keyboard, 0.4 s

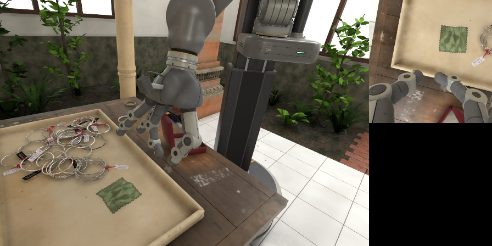R -20 261 358, -12 96 -26, -76 8 64, 20, tips 0 -25 175, 30 122 159, 0 18 177, -30 122 159. Camera 366, 4 46 89, 100 -8 0

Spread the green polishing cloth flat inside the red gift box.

> a50 f30 s14 i9 e3 l4 z8
